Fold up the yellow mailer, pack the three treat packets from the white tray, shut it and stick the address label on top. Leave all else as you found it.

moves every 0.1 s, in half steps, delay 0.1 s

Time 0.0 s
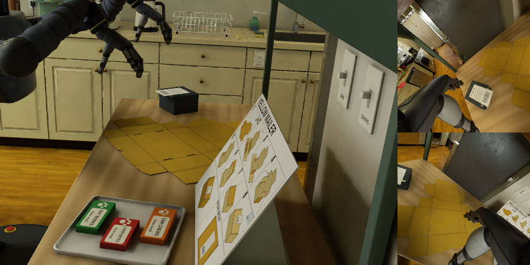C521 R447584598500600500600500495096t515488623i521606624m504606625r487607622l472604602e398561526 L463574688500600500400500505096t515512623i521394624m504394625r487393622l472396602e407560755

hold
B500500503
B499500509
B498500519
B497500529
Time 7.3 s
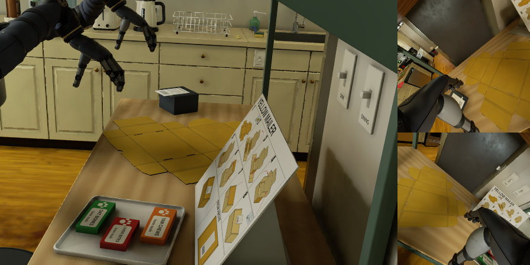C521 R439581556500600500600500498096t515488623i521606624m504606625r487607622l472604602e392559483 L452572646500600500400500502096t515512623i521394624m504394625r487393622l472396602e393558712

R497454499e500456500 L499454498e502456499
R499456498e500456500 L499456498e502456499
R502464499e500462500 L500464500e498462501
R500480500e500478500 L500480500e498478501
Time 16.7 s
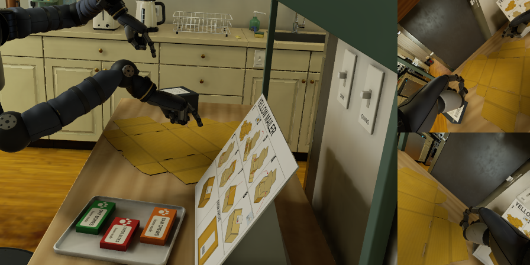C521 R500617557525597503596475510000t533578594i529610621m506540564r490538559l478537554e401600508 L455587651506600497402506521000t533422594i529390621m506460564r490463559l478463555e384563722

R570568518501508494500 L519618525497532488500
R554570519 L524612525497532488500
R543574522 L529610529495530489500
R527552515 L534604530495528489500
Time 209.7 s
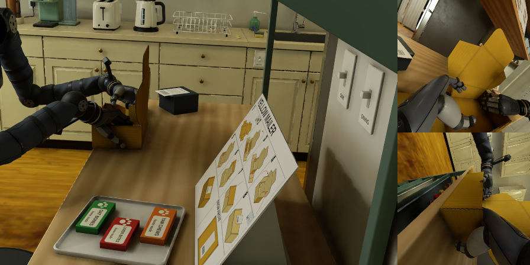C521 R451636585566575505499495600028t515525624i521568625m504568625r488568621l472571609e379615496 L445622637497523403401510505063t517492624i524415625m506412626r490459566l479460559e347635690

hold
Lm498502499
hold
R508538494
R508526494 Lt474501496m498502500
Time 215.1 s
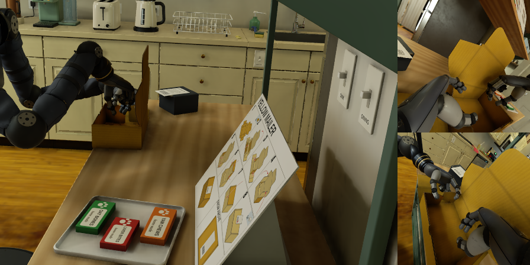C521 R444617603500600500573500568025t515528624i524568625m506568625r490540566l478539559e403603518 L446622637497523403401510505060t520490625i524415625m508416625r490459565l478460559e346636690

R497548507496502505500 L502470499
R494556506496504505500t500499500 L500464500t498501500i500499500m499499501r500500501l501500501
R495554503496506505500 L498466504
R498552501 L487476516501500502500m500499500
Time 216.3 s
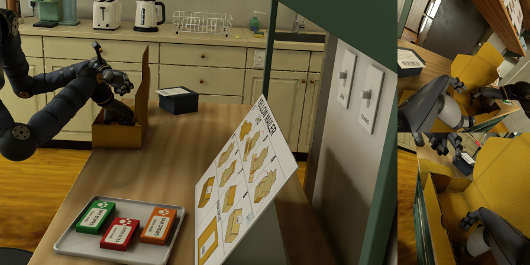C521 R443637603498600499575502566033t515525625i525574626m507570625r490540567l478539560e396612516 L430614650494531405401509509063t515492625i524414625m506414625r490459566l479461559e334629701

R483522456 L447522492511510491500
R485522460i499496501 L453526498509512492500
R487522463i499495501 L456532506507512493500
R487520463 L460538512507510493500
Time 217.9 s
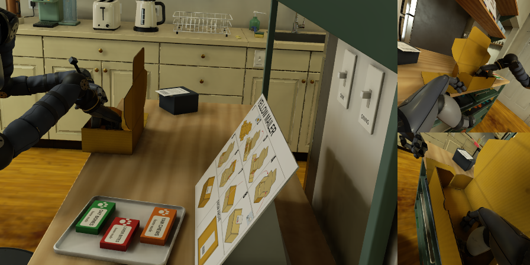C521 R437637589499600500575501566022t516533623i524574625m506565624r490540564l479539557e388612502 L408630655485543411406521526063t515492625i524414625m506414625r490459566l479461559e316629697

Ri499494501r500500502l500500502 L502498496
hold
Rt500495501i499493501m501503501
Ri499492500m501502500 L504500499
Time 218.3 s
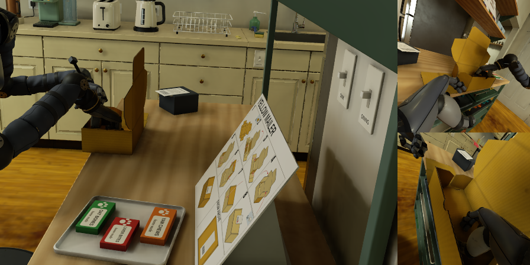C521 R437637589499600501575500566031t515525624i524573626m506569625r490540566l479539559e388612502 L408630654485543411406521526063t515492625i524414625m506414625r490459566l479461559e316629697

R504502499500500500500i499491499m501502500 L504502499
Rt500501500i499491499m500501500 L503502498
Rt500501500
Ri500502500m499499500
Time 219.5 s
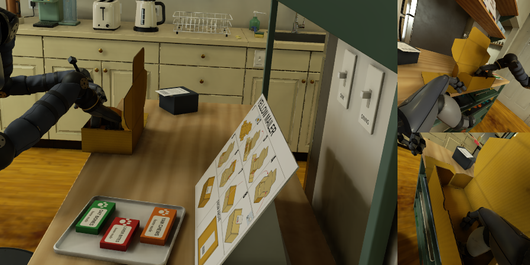C521 R437637588499600498576502565031t515524624i524571625m507570625r490540566l479539559e388612502 L407630655485543411406521526063t515492625i524414625m506414625r490459566l479461559e315629697

R490530492
R484530487494496509500m500498500
R476530482i500497500
R471532481493496507500i500494500m500498500
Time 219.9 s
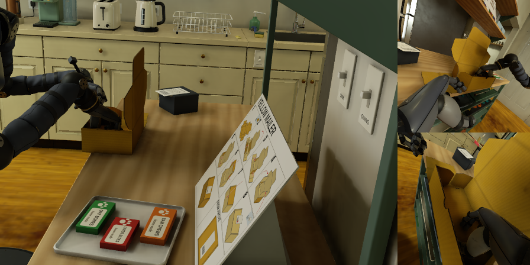C521 R435637587499600499575501566034t515524624i524577626m506569625r490540566l479539559e387612501 L408630655485542411406521526063t515492625i524414625m506414625r490459566l479461559e315629697

R471532481493494507500i500489500m499500500
R469532482i500484499m500501500
R470524484492494510500i500478498 L503500501
R479504487i499475497
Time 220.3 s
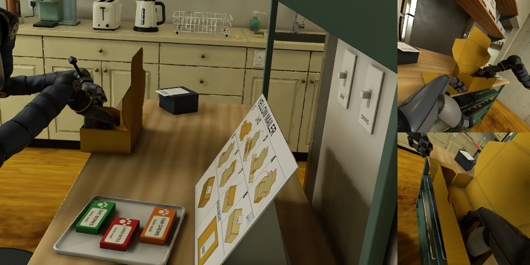C521 R431637584499600500574500568037t515524624i525582627m506569625r490540566l479539559e384612497 L408630655485543411406521526063t515492625i524414625m506414625r490459566l479461559e315629697

R492488496491498508500i498475496
R511486517493504504500i498485496
R523490535497508502500i500504500
R524498539497510502500i501511502
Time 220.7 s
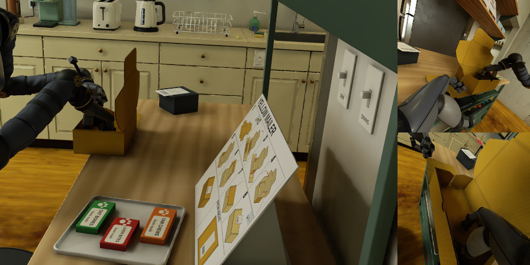C521 R432635587496600497575505566025t515524624i523558623m506569625r490540566l479539559e388611502 L408630655485543411406521526063t515492625i524414625m506414625r490459566l479461559e315629697

R518508531498508501500
R510530515i500506501
R501542502
R497534495i500503501
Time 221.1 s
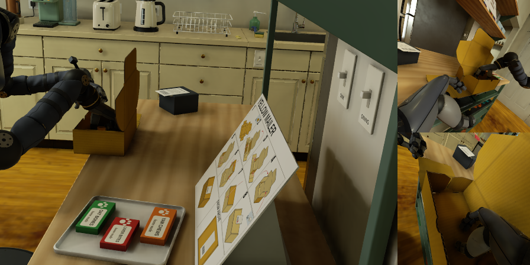C521 R435637592496600497578505563027t515524624i523566624m506567624r490540566l479539559e390613506 L408630655485543411406521526063t515492625i524414625m506414625r490459566l479461559e315629697

Ri501505502
R497532495496502505500t501500500m500503502
Ri501506502m500504502
Ri501507502
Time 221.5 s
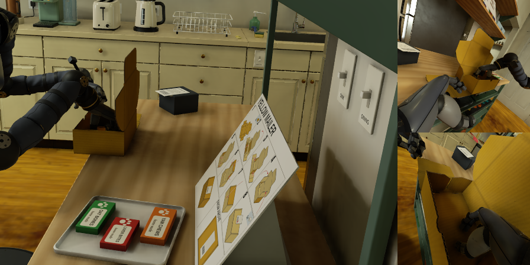C521 R435637592497600498578503562027t514524624i523565624m506567624r490540566l479539559e390613506 L407630655485543411406521526063t515492625i524414625m506414625r490459566l479461559e315629697

Ri501508502m500505502
Rm500505502 Lt500504500i500496500m500498500r500501502
Ri501509503m500506503 Lt500510500i499491501m499492501r500504515l501503508
Ri501510503 Lt500516500i498483500m498485501r497484545l500498530
Rm500507503 Lt500516498i497484498m498483500r496452553l496471547
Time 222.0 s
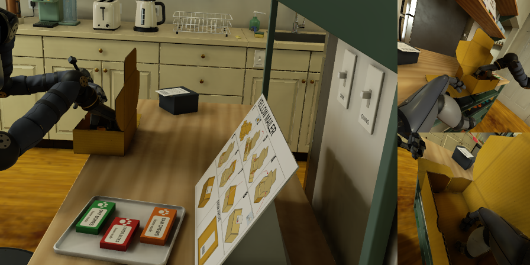C521 R435637592498600498578503562027t515524624i523566624m506567624r490540566l479539559e390613506 L407630655485543411406521526081t515501625i523404626m506406626r490462585l480464570e315629697

Ri501511503 Lt500511498m498488499r496438538l491438535
Ri502512503m501507503 Li499497499m499494499r500453513l491441514
Lr501475500l497466497
Ri502513502m501508502 Lr501488498l501488495
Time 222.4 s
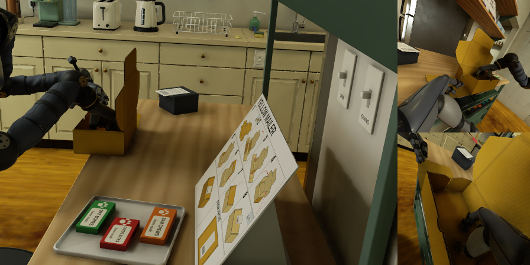C521 R435637592498600499578502562028t515525624i523566625m506568625r490540566l479539559e389613506 L407630655485543411406521526096t515512623i521396625m504394625r487400623l471402606e315629697

Ri502514502m501508502 Ll501494497
hold
Ri502514502m500508503
Ri502515502
hold
Ri502515503
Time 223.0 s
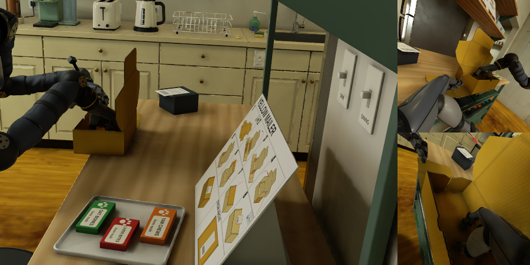C521 R435637592498600499578502562029t515524624i523567625m506569625r490540566l479539559e389613506 L407630655485543411406521526096t515512623i521394624m504394625r488393621l472396603e315629697

R501534497i502516503
hold
Ri502517502
hold
Ri502518502
hold
Ri502519502
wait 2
Ri503520502
hold
Ri503521501
Rm501507503 L503500501503496508500t500489501i500505501m500506500r500506500l500504502
Ri503522501 L493490500509486528500t500483501i500512501m500512500r500512500l501509505
L482482498513478544500t500484501i500513501m500512500r500512500l501510505
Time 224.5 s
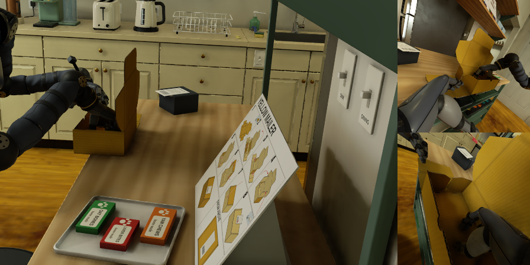C521 R435637591498600498578502562030t515524624i524568625m506569625r490540566l479539559e389613506 L407629655485543411404516524094t515506624i521398625m504397625r488397622l472399604e313626700

L482482495511474548500t500494500i500512500m500512500r500512500l500505502
L487494492503472544500t500496500i500501500m500501500r500506500l500504502
L492522488491468530500t501485500i500505500m500503500r500505500l500504501
L493548486481466518500t500497500i500499500m500501500
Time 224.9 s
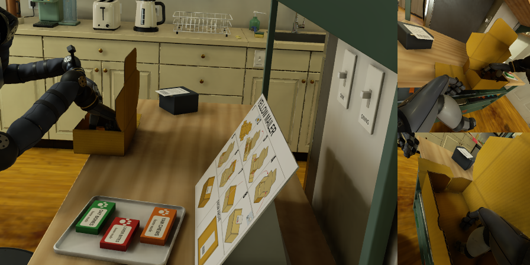C521 R435637591498600498578502562031t515524624i524570625m507570625r490540566l479539559e389613506 L402626653487544411401485507071t515496624i521410626m504409625r488410621l473408608e307619705

L495562482479468512500t500492500i500506500m500504500
Ri502519502 L499564481481470511500t500507500i500502500m500503500
L508562483481472508500
Rm500507503 L515552483483472504500
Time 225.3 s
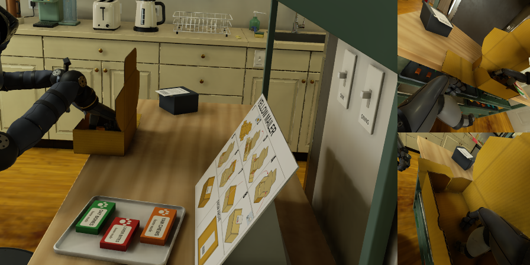C521 R435637591498600498578502562031t515524624i524570625m507570625r490540566l479539559e389613506 L401639649508529405405473484062t515490624i521413626m504412625r488412621l473411609e294624687

L525532481489474502500
L537514480492474503500
Rm500506503 L553506479493474500500
Ri502518502 L559498480494476499500e523526466
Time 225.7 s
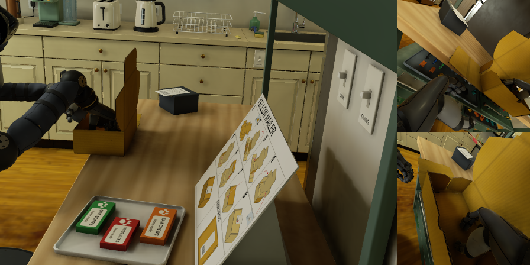C521 R435637591498600498578502563031t515524624i524570625m506570625r490540566l479539559e389613506 L407644644527520406410470468066t515494624i521413626m504412625r488412621l473411609e294629675

L537482487495486496500e513508498
L513466494496496491500
L504460495498500489500i500499500
L504462495499506484500
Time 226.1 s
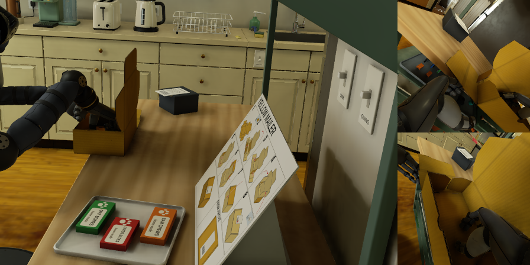C521 R435637592498600499578502563030t515524624i524570626m506569626r490540566l479539559e389613506 L413638642536515408412474461066t515494624i520413626m504412625r488412621l473411609e295630675

L507466496500520468500i501500500e516500530
L511466502506534455500e538510532
L519464518513540451500i502501500
L524462529518542452500i502501500
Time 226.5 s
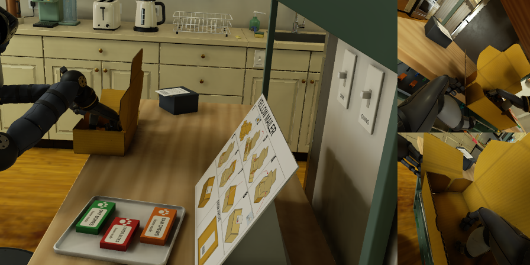C521 R435637592498600499578502563030t515524624i524570626m506570626r490540566l479539559e389613506 L413630641522511403403499478067t515494624i520412625m504412625r488412621l473411609e302631682

L526464531521542452500i502501500
Ri502518501 L528468527520540451500i502501500
L534472518519538449500
Rm501506502 L540476509519534446500
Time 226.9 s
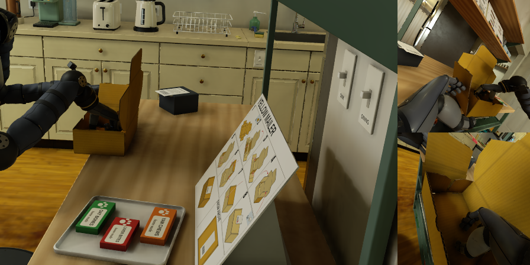C521 R435637592498600499578502563030t515524624i524570626m506570626r490540566l479539559e389613506 L417622647498523403407536510066t515494624i522413625m504412625r488412621l473411609e323635690

L543480500519532446500
Ri502517502 L545482492519530446500i500499500
L548484485521528445500
L547486480521526445500i499498500
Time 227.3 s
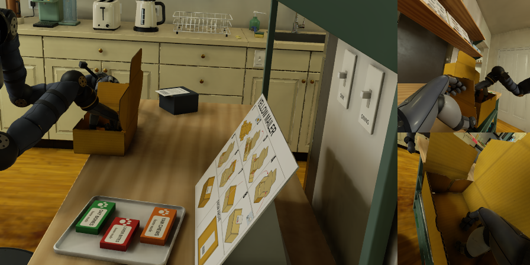C521 R435637592498600499578502562030t515524624i524570625m506570625r490540566l479539559e389613506 L425618647488540409436567538066t515494624i522414625m504412625r488412621l473411609e345635692

L541488475520522448500
L532486469519520453500i499497500
L524482457518518459500
L518482447517518467500
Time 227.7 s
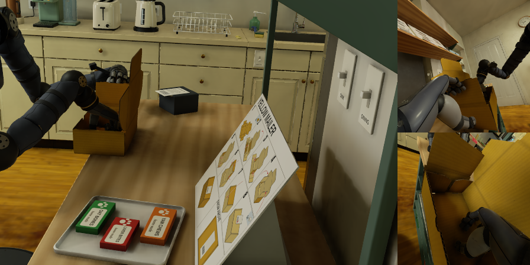C521 R435637592498600499578502562030t515524624i524569626m506570625r490540566l479539559e389613506 L432615641492558419472577557066t515494624i521413625m504412625r488412621l473411609e361632690

L513494443515516473500
L509508446517512479500
L509526448523510484500
L508540451534508489500
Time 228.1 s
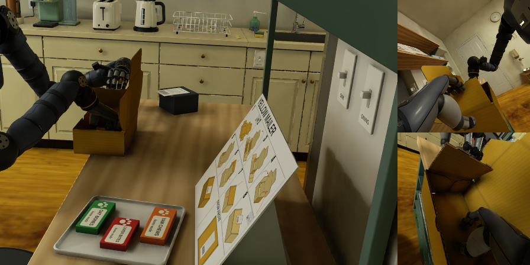C521 R435637592498600499578502562030t515524624i524569626m506570625r490540566l479539559e389613506 L434614629496569428494572569066t515494624i521413625m504412625r488412621l473411609e368631687

L507548457547506490500
Rm500505502 L507544467549504491500i500501500
Ri502517501 L508528483530502494500
L507512496t500499500
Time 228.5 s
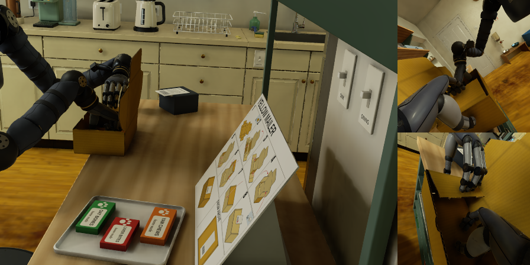C521 R435637592498600499578502562030t515524624i524570626m506570625r490540566l479539559e389613506 L434623622499587451502549587068t515495624i521412625m504412625r488412621l473411609e373628688

hold
Lm500501501
L507506500503500501500t500499500i500506500m500506500r500506500l500508501
L509512499510502501500i500512500m500512500r500512500l500514501
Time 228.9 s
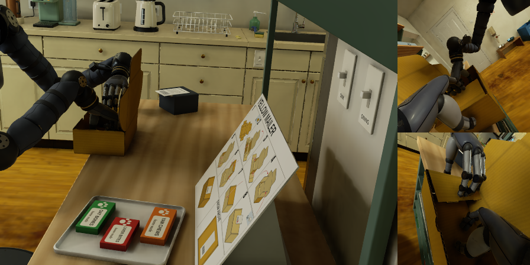C521 R435637592498600499578502562030t515524624i524569625m506569625r490540566l479539559e389613506 L434624621500589455503545589068t515495624i521412625m504412625r488412621l473411609e374627689

L510518501516502502500i500512500m500512500r500512500
L508520502517500501500t500496500i500499500m500499500r500504500l500501500
Ri502516502 L507520503519500499500t500490500i500497500m500496500r500499500
L507518503519500499500t500488500i500502500m500500499r500499500l500497499
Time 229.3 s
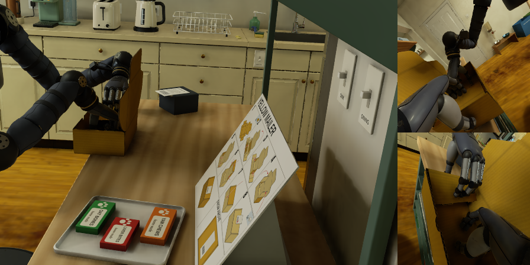C521 R435637592498600499578502563030t515524624i524570625m506570625r490540566l479539559e389613506 L435627622500594466504534594059t515493624i521420626m504419626r488423622l473422610e377625690

L507518503517500501500t500491500r500502500l500502499
L506518501517500501500i500507500r500503500l500503500
L506518501517500501500t500494500i500507499m500503500r500504500l500504500
L507518503517500501500i500506499m500503500r500504500
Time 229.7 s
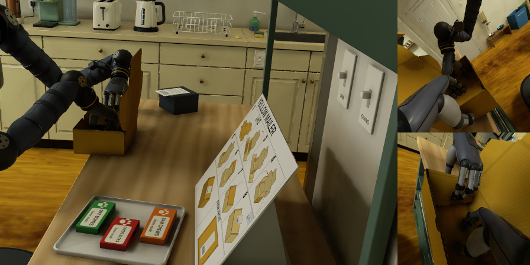C521 R435637592498600499578502562030t515524624i524570625m506570625r490540566l479539559e389613506 L435629623500597477504523597051t515487624i521422626m504420625r488424622l473422609e378623690

L508518504517500501500t500494499m500503500l500503500
L506518506514500500500t500495499i500504500m500503500r500503500l500503500
L506518506514500500500t500495499i500504500m500503500r500503500l500503500
L506514506510500501500t500496500i500505500m500503500r500504500l500503500
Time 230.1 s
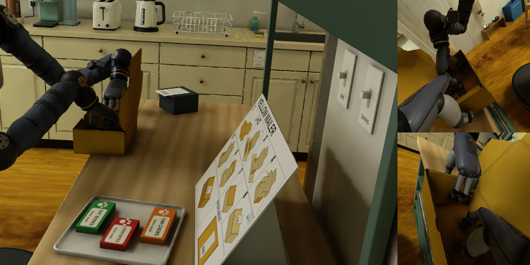C521 R435637592498600499578502563030t515524624i524570625m506570625r490540566l479539559e389613506 L435632624500600491504509599040t515481624i521427625m504424625r488428622l472426609e381621690

L506510506506500501500t500496500i500503500m500503500l500503500
L506508506t500496500i500503500m500503500r500501500l500503500
L506508506t500496500i500503500m500503500r500501500l500503500
Lt500496500i500504500m500503500
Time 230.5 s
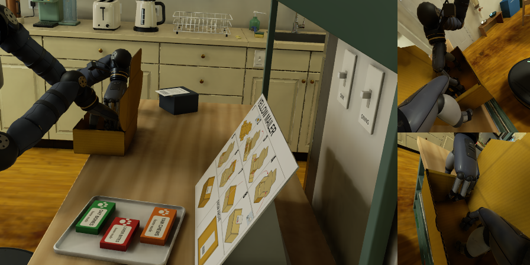C521 R435637592498600499578502563030t515524624i524570625m506570625r490540566l479539559e389613506 L435634625500600495504505600033t515476624i521430625m504428625r488431622l472430609e381621691

Ri502515502 Lt500495499i500505499m500503500l500503500
Lt500493499i500506499m500503500r500501500l500503500
Lt500492499i500506499m500504500r500501500l500503500
Ri502515503 L506504501t501491498i500506499r500501500
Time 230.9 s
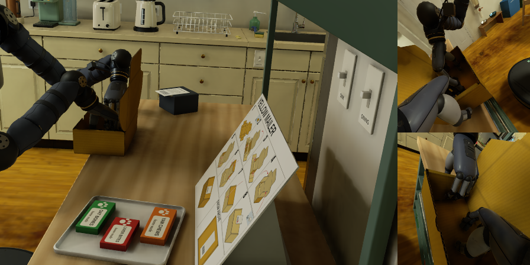C521 R435637592498600499578502562030t515524624i524569625m506569625r490540566l479539559e389613506 L435634625500600495504505600027t515474624i521433625m504431625r488432622l472433609e381621691

Rm501505503 Lt501490498i500507499m500504499r500502500l500502500
Lt501488497i500508499m500504499l500502500
Lt501487497
Ri502516501 Lt501486496i499508498m500504499r500502500l500502500
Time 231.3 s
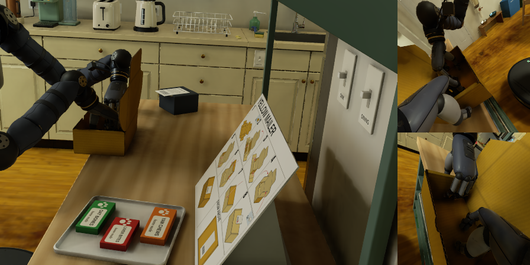C521 R435637592498600499578502562030t515524624i524568626m507570626r490540566l479539559e389613506 L435634625500600495504505600022t515472624i521435625m504434625r488434622l472436609e381621691

Rm500504501 L506504501t501484495i499509497
L507506503498500501500t501483495i499510497m500504499r500502499l500502500
Lt502482495m500505499r500502499
Ri502516501 L507504503498500501500t502481495i500511497
Ri502516501 Lt502480494i500512497
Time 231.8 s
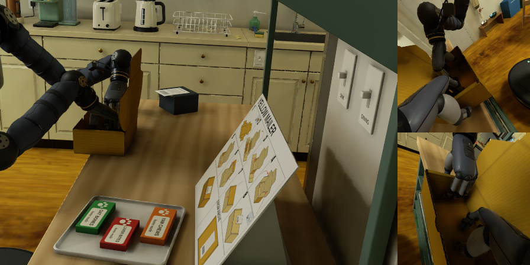C521 R435637592498600499578502562030t515524624i524569626m506570626r490540566l479539559e389613506 L435634625500600494504506600021t515471623i521435625m504435625r488435621l472438609e381621691

Lt502479493i499513496m500506498
hold
Lt502478492i499514495m500507497
Ri502516501 L507506503496500501500t502477492i500515495
Rm500503501 L508504504491500501500t502476491m501508497
